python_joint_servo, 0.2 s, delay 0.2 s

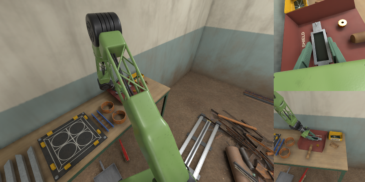R joints -12 47 111 -82 49 -29, 867 -8 848, 31 -70 -64, -91 -41 0, 49. Torso joints 591. Base. Camera 20 166 1523, 73 -26 -64, -34 -94 0
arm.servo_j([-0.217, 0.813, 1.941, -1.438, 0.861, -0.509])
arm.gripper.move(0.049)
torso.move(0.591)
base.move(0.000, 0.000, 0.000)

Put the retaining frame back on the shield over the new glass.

arm.servo_j([-0.219, 0.815, 1.938, -1.431, 0.865, -0.510])
arm.gripper.move(0.064)
